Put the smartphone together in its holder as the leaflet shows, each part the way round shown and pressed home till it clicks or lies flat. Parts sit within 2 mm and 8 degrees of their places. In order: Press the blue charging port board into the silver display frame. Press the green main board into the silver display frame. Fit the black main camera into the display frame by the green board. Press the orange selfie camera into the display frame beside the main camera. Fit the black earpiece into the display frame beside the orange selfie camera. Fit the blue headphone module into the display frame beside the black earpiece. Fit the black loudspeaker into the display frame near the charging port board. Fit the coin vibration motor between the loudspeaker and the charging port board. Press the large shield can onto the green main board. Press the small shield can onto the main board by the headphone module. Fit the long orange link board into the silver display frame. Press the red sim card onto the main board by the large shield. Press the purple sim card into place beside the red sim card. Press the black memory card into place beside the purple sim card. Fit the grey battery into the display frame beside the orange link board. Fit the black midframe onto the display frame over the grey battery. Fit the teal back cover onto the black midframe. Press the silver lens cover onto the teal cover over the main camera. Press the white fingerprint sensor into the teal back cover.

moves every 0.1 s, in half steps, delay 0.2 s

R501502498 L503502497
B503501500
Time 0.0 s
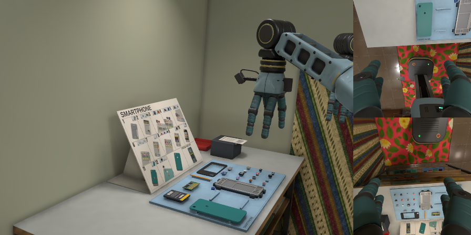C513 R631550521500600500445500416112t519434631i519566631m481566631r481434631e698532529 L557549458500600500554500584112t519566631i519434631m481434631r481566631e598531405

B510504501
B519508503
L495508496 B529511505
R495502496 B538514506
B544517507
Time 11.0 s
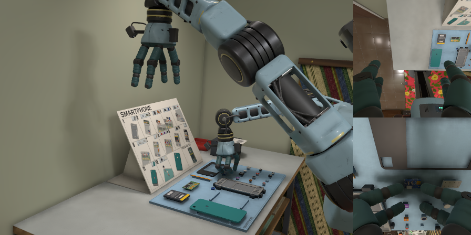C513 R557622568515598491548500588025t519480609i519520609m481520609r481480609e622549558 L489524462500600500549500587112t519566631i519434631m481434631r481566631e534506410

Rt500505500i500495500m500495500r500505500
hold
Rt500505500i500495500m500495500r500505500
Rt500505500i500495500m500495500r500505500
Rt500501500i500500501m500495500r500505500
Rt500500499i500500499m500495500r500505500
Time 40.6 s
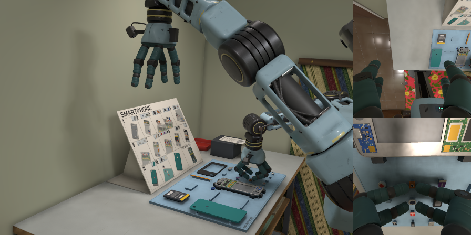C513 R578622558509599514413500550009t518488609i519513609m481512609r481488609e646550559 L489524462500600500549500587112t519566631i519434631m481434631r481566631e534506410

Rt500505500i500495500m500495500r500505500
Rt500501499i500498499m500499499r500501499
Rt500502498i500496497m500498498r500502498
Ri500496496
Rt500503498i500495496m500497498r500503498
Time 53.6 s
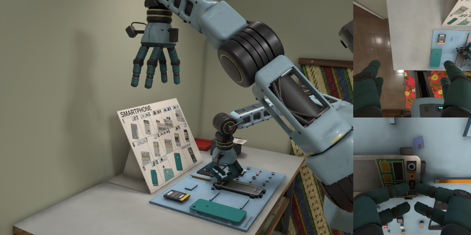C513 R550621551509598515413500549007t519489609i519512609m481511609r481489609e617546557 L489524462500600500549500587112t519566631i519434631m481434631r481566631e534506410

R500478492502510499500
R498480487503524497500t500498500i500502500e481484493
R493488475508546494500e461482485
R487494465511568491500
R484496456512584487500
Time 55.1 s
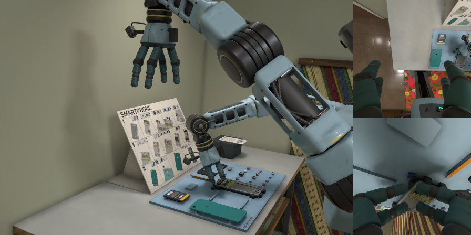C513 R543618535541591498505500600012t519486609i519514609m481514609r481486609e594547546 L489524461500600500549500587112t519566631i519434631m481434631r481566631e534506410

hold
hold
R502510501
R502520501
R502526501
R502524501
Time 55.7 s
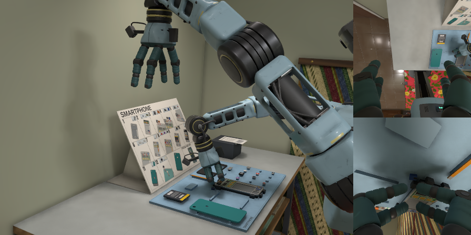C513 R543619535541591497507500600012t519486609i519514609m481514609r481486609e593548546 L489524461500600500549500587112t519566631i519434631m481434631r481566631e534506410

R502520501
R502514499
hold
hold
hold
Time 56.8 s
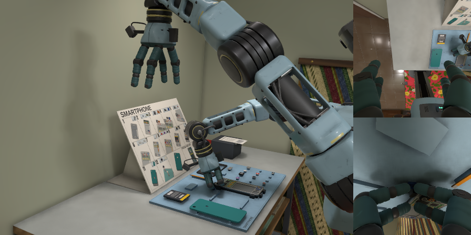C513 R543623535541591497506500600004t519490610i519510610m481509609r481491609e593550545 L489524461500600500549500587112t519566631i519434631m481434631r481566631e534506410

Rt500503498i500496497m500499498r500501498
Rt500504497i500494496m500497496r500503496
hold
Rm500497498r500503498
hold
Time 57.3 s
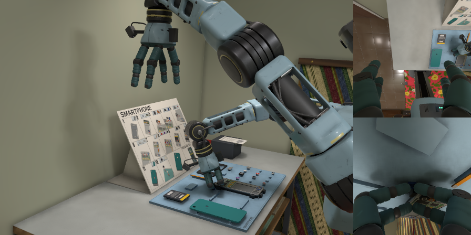C513 R543623535541591497506500600004t519490609i519510609m481507607r481494607e593550545 L489524461500600500549500587112t519566631i519434631m481434631r481566631e534506410

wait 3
R502502501
hold
hold
R502500501
R502496499
R502488499
R502480499500498500500
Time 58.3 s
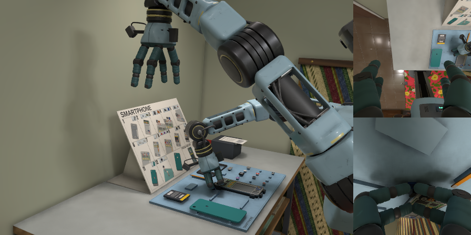C513 R543623535541591497506500600004t519490609i519510609m481506607r481494607e593550545 L489524461500600500549500587112t519566631i519434631m481434631r481566631e534506410

R505472505500490500500e499476498
R511470513501476498500e506472500
R519474528500454500500e512476508
R526482541500432500500e523482515
R529490550500416500500e534482520
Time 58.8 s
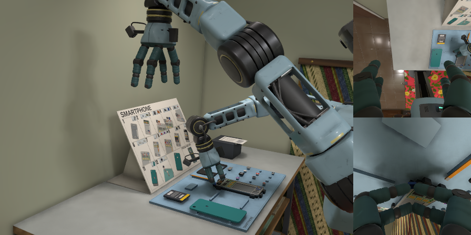C513 R544617537541591502495500600004t519490609i519510609m481506607r481494607e595546546 L489524461500600500549500587112t519566631i519434631m481434631r481566631e534506410

R530496554500408500500e538480521
R530498554501406498500
R528500554501408498500
R522504546500418500500
R519508537500432500500
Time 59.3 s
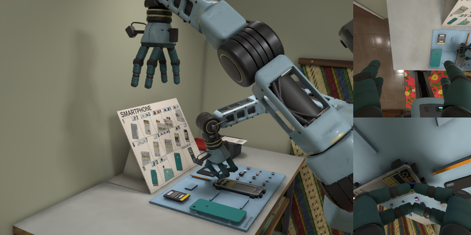C513 R550616549531591525436501577004t519490609i519510609m481506607r481494607e603542551 L489524461500600500549500587112t519566631i519434631m481434631r481566631e534506410

R513510527502450501500
R510512517502466499500
hold
hold
R502502499500498500500
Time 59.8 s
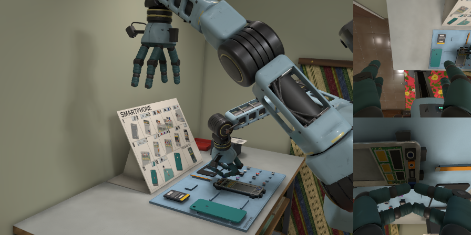C513 R552618555521591535413500550004t519490609i519510609m481506607r481494607e610542554 L489524462500600500549500587112t519566631i519434631m481434631r481566631e534506410

hold
hold
hold
R499506496
R499510496500498500500
R499512496
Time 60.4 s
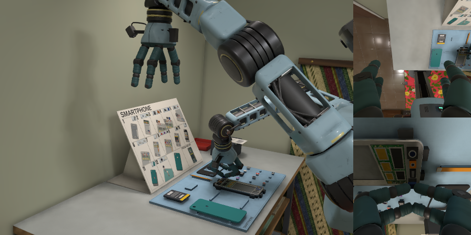C513 R552618555520591535413500549004t519490609i519510609m481506607r481494607e610542554 L489524462500600500549500587112t519566631i519434631m481434631r481566631e534506410

R501510498t500503499i500495497m500498499r500502499
R501506498t500501500i500498499m500499500r500501500
R501504498t500499500i500501500m500501500r500499500
Rt500496500i500504500m500503500r500497500
Rt500496500i500505500m500504500r500496500
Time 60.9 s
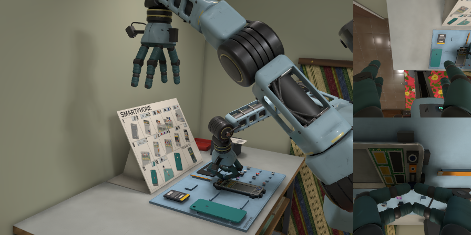C513 R552620555520591536412501548004t519490609i519510609m481507608r481493608e610542554 L489524462500600500549500587112t519566631i519434631m481434631r481566631e534506410

Rt500497500i500503500m500505500r500495500
Rm500504501r500495501
Rm500503501r500497501
hold
hold
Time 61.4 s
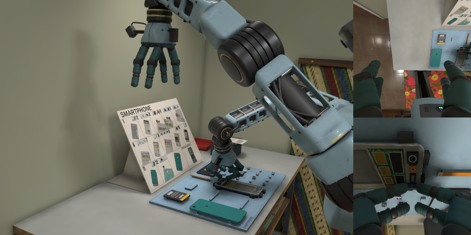C513 R552620555520591536412501548012t519486609i519514609m481513608r481487608e610543554 L489524461500600500549500587112t519566631i519434631m481434631r481566631e534506410

R501492498
R504484501t500499500i500502500m500502500r500498500
R514482510495500503500
R530488525490500505500t500499500
R557496554483502510500
R580500577477502514500
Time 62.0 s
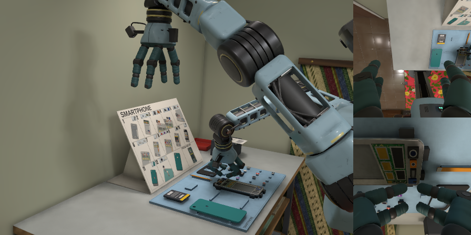C513 R554617556519592534412500548014t519485609i519516609m481515609r481485609e614542555 L489524461500600500549500587112t519566631i519434631m481434631r481566631e534506410

R588504585475502516500
R582506578475502514500
R563504557481500509500
R543504537488500507500
R524502519
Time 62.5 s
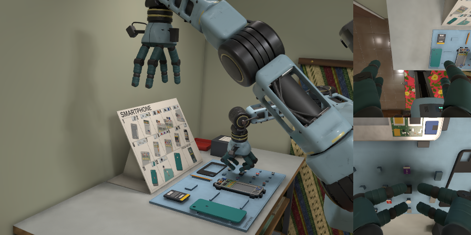C513 R569618571510598517413500549015t519485609i519516609m481515609r481485609e638546560 L490524462500600500549500587112t519566631i519434631m481434631r481566631e534506410

hold
hold
hold
hold
hold
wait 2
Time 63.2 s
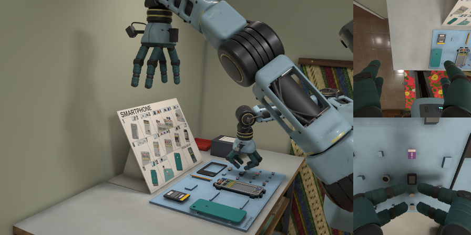C513 R572618574508599515413500549015t519485609i519516609m481515609r481485609e642548559 L489524462500600500549500587112t519566631i519434631m481434631r481566631e534506410

R499498498
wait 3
R503510497
R503518497
R503524497
R502522499500502500500e494498500
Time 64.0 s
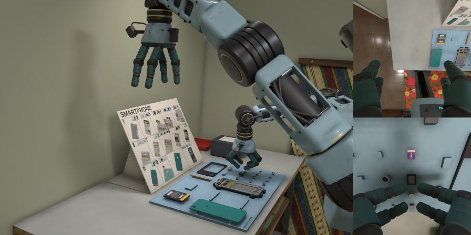C513 R572619574508599515413500549015t519485609i519516609m481515609r481485609e642548559 L489524462500600500549500587112t519566631i519434631m481434631r481566631e534506410

R502518499e492492500
R501512498e492492500
Re494498500
hold
hold
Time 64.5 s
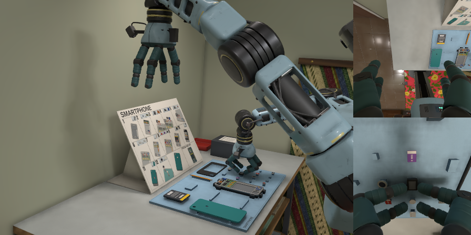C513 R572622574508599515413500550015t519485609i519516609m481515609r481485609e641547559 L489524462500600500549500587112t519566631i519434631m481434631r481566631e534506411

Rt500505500i500495500m500496501r500504501
hold
Rt500505500i500495500m500495501r500505501
Rt500505500i500495500m500495500r500505500
Rt500501500i500499500m500495500r500505500
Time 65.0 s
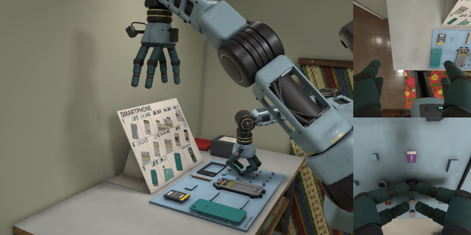C513 R572622574508599515413500550007t519489610i519512610m481511609r481489610e641548559 L489524462500600500549500587112t519566631i519434631m481434631r481566631e534506410

Rt500500499m500495500r500505500
Rt500503497i500496497m500499498r500501498
Rt500505497i500494496m500497497r500503497
Rt500505497m500497496r500503496
hold
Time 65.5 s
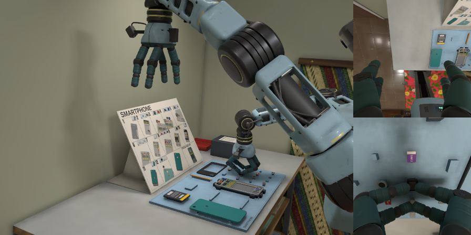C513 R572622574508599515413500550007t519489610i519512610m481507609r481493609e641548559 L489524462500600500549500587112t519566631i519434631m481434631r481566631e534506411

Ri500493496
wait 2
R501500498
R501498498
R501492498
R502486494
R502476478
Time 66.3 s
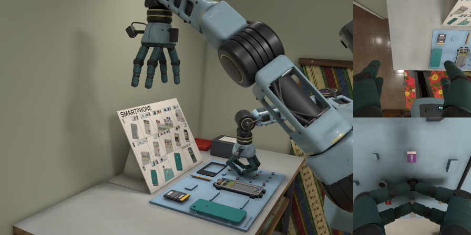C513 R572622574508599515413500550006t519490610i519512610m481506607r481494607e641547559 L489524462500600500549500587112t519566631i519434631m481434631r481566631e534506410

R505472454
R507478410
R510488372
R510494343
R512498333e466486501
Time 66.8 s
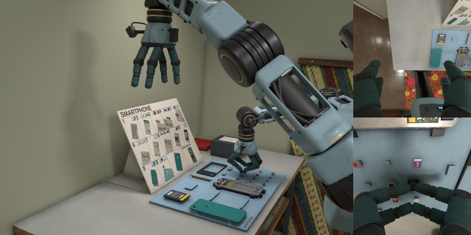C513 R573618565508599515413500550006t519490610i519513611m481506607r481494607e643547559 L489524462500600500549500587112t519566631i519434631m481434631r481566631e534506410

R513502346e456480500
R513504368
R509510403
R507514433t500504498i500492494
R503514461
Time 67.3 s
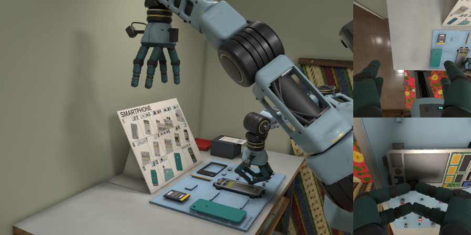C513 R574617535508598516413499550006t519490610i519513611m481506607r481494607e635544559 L489524461500600500549500587112t519566631i519434631m481434631r481566631e534506411

hold
hold
hold
hold
R502508499498498499500
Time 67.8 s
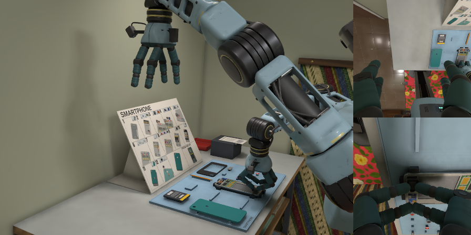C513 R575619528508599515413500550006t519490610i519512610m481506607r481494607e632544559 L489524462500600500549500587112t519566631i519434631m481434631r481566631e534506411

R502512499500496500500
R502514499
R502512499t500503498i500494496m500498499r500502499
Rt500501500i500498499m500499500r500501500
Rt500499500i500501500m500501500r500499500
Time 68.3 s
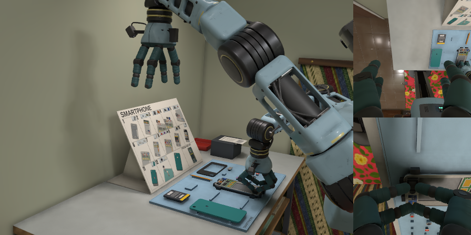C513 R575621528508599515412500548006t519490610i519512610m481506607r481494607e632545559 L489524462500600500549500587112t519566631i519434631m481434631r481566631e534506411

R501502498t500496500i500504500m500503500r500497500
Rt500494500i500506500m500505500r500495500
Rt500495499i500503499m500507500r500493500
Rm500506501r500494501
Rt500499499i500499499
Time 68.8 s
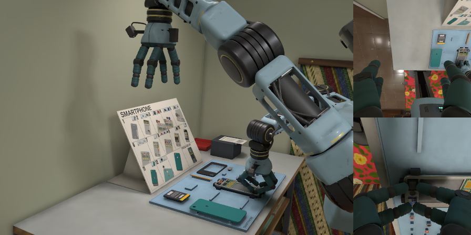C513 R575621528508599515412500548015t519485610i519516610m481510608r481490608e632545559 L489524462500600500549500587112t519566631i519434631m481434631r481566631e534506411

hold
Rt500501500
hold
Rm500501500r500499500
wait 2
R501492498
R502484501t500501500i500499500
R509482513t500502499i500497499m500497499r500503499
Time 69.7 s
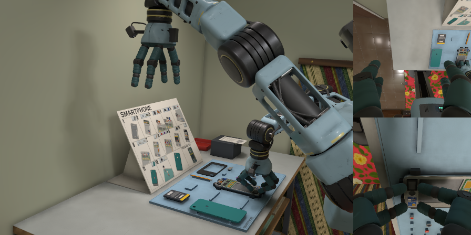C513 R575621528508599515412500548015t519484609i519516609m481516609r481485609e632545559 L489524462500600500549500587112t519566631i519434631m481434631r481566631e534506411

R520484531t500502500i500497500m500497500r500502500
R536490562t500502498i500496498m500496498r500504498
R551496590500502500500t500500501i500500501m500500501r500500501
R557500598t500500501i500500501m500500501r500500501
R555502591t500500501i500501501
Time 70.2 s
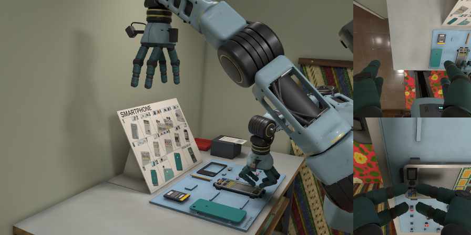C513 R578618535508599514412500548009t519487608i519512608m481512608r481487608e644547559 L489524461500600500549500587112t519566631i519434631m481434631r481566631e534506411

R542502570
R530502548
R518502526
hold
hold
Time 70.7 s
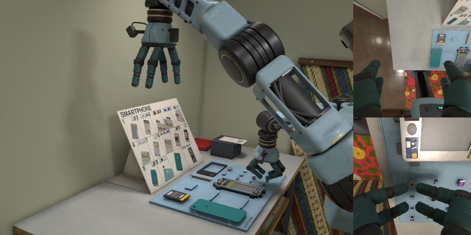C513 R588618551508599514413500549010t519487609i519513609m481513609r481487609e658553556 L489524462500600500549500587112t519566631i519434631m481434631r481566631e534506411

hold
R501500498
hold
R501504498
R501514498
R501522498
R501524498
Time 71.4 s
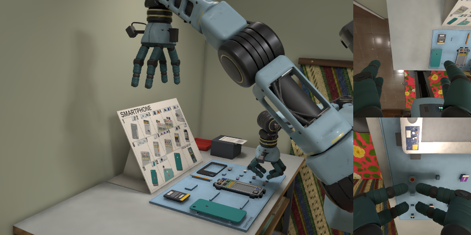C513 R588618552508599514413500549010t519487609i519513609m481513609r481487609e658553556 L489524462500600500549500587112t519566631i519434631m481434631r481566631e534506411

R501520498
R501514498502500501500
R501508498
hold
hold
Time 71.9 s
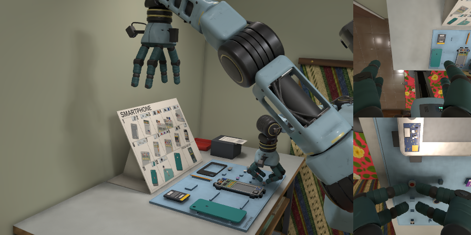C513 R588622552508599515413500549010t519487609i519513609m481513609r481487609e658553556 L489524462500600500549500587112t519566631i519434631m481434631r481566631e534506411

hold
Rt500505500i500495500m500495500r500505500
R501502498
Rt500505500i500495500m500495500r500505500
Rt500505500i500495500m500495500r500505500
Rt500501499i500499499m500499499r500501499
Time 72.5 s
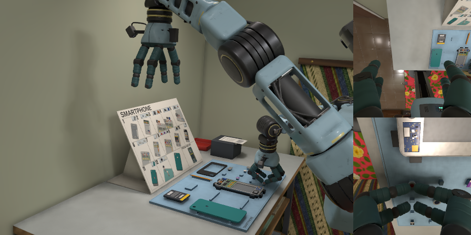C513 R588622552508599515413500549002t519491610i519509610m481509609r481491609e658553556 L489524462500600500549500587112t519566631i519434631m481434631r481566631e534506411

Rt500502498i500496497m500498498r500502498
Rt500503496i500495495m500497497r500503497
hold
Ri500494496
Rt500503498
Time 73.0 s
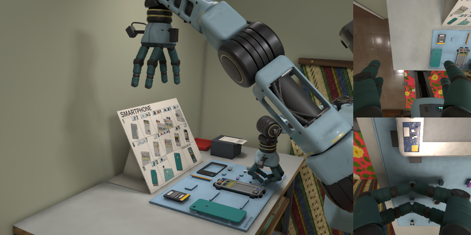C513 R588623552508599515413500549002t519491609i519510610m481506608r481493608e658553556 L489524462500600500549500587112t519566631i519434631m481434631r481566631e534506411

hold
R501498498
R501496498
R501492498
R499486496
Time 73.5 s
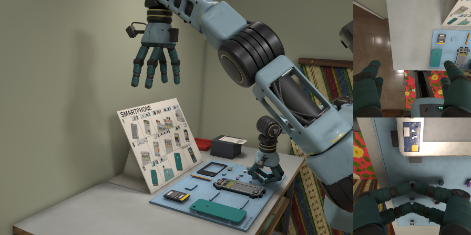C513 R588622552508599515413500549002t519491609i519510610m481506608r481493608e658553556 L489524462500600500549500587112t519566631i519434631m481434631r481566631e534506411

R494478486
R485474471
R472478444
R459488424
R455498416
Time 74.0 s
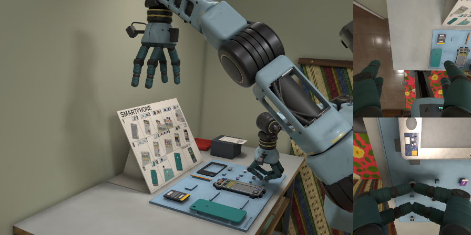C513 R586618548508598515413500549002t519491609i519510610m481506608r481493608e655552557 L489524462500600500549500587112t519566631i519434631m481434631r481566631e534506411

R458506421
R468512439
R479514457
R489512474
hold
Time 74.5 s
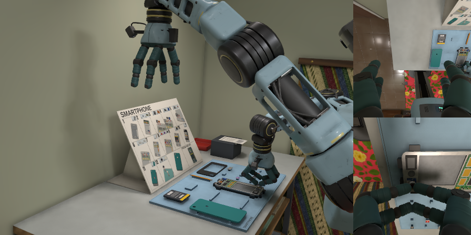C513 R578619534509598516413500549002t519491609i519510610m481506608r481493608e640548560 L489524462500600500549500587112t519566631i519434631m481434631r481566631e534506411

hold
hold
hold
R501506498
R502510499
R503512497t500503500i500493495
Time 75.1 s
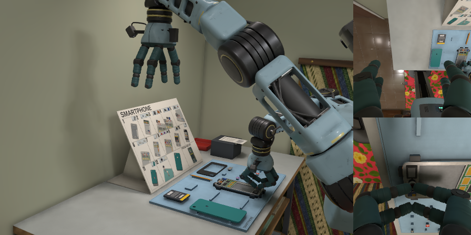C513 R577620533508598515413500549002t519491609i519510610m481506608r481493608e638548560 L489524462500600500549500587112t519566631i519434631m481434631r481566631e534506411

R503512497t500502500i500495496m500498499r500502499
Rt500501500i500498499m500499500r500501500
R501504498t500499498i500502500m500501500r500499500
Rt500497499i500504501m500503500r500497500
Rt500496499i500505500m500504499r500496499
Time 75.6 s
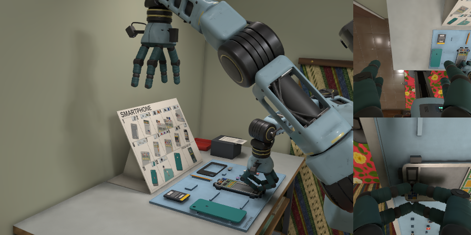C513 R578621533508598515413500549002t519491610i519509610m481507608r481493608e638548560 L489524462500600500549500587112t519566631i519434631m481434631r481566631e534506411

Ri500503500m500505500r500496500
Rr500496501
Rm500503501
Ri500500499
hold
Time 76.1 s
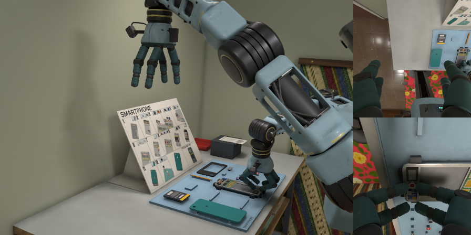C513 R578621533508598515413500549010t519487609i519513609m481513609r481487609e638548560 L489524462500600500549500587112t519566631i519434631m481434631r481566631e534506411

hold
R501494498
R500484500t500499500i500501500m500501500r500499500
R496480515
R491482539
R479490579e515492498
R469496616
R461500645500500500500
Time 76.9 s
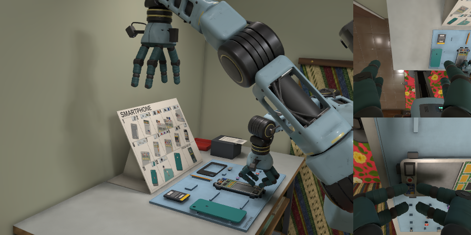C513 R577618537508599515413500549012t519486609i519514609m481514609r481486609e640548559 L489524461500600500549500587112t519566631i519434631m481434631r481566631e534506411

R457500658
R458500663
R459500659
R464500641
R470500618
